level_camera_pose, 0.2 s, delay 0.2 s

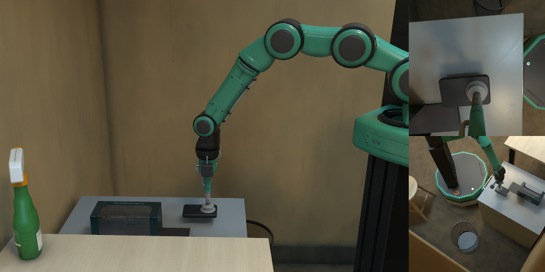R 8 693 1224, 1 100 0, 100 -1 -4, 0. Camera 736, 0 35 94, 100 0 0
R502673556501600500600499496000

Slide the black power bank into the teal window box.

R492674539501600500600499496000
